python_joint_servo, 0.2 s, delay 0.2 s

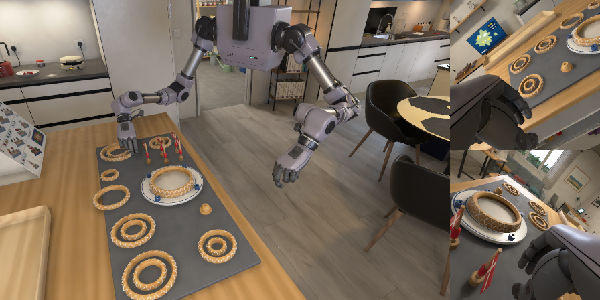R joints 15 20 90 56 -78 -52, 532 -284 939, 6 12 -99, 59 80 14, 22, tips 15 28 124, 22 66 125, 5 66 126, -11 40 66, -27 38 60. L joints -1 47 115 54 -69 -7, 470 400 1035, 0 0 -100, -90 43 0, 22, tips 15 -28 125, 22 -66 126, 5 -66 125, -11 -40 66, -27 -38 59. Torso joints 664. Base. Camera 1159 618 1583, -71 -47 -53, -55 83 1
right.servo_j([0.267, 0.343, 1.563, 0.975, -1.362, -0.914])
right.gripper.move(0.022)
right.move_thumb(0.015, 0.028, 0.124)
right.move_index(0.022, 0.066, 0.125)
right.move_middle(0.005, 0.066, 0.126)
right.move_ring(-0.011, 0.040, 0.066)
right.move_little(-0.027, 0.038, 0.060)
left.servo_j([-0.016, 0.817, 2.001, 0.941, -1.202, -0.124])
left.gripper.move(0.022)
left.move_thumb(0.015, -0.028, 0.125)
left.move_index(0.022, -0.066, 0.126)
left.move_middle(0.005, -0.066, 0.125)
left.move_ring(-0.011, -0.040, 0.066)
left.move_little(-0.027, -0.038, 0.059)
torso.move(0.664)
base.move(0.000, 0.000, 0.000)

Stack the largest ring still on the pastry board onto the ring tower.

right.servo_j([0.065, 0.594, 1.652, 1.043, -1.153, -0.712])
right.move_index(0.022, 0.065, 0.125)
right.move_middle(0.005, 0.065, 0.126)
right.move_ring(-0.011, 0.040, 0.065)
right.move_little(-0.027, 0.038, 0.059)
left.servo_j([-0.015, 0.814, 2.001, 0.938, -1.205, -0.125])
left.gripper.move(0.023)
left.move_middle(0.005, -0.065, 0.125)
